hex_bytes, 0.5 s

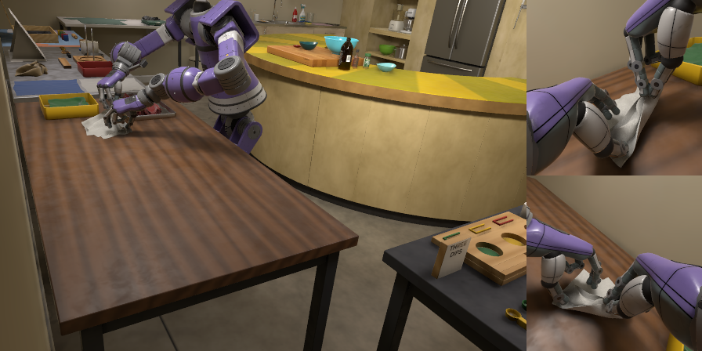R -519 456 1508, 7 98 -19, -57 -12 -81, 0, tips 15 40 125, 24 47 125, 6 53 125, -10 42 58. L -480 499 1451, -33 92 22, 87 21 44, 46, tips 15 -16 124, 24 -77 126, 6 -77 125, -10 -40 66. Base. Camera 1409, 3 41 91, 100 -8 0

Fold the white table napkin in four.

800800800800800800FFF80080080080080080080080080080080080084081875D8DF81D7CF858800800800800800800800800800800800800800800800
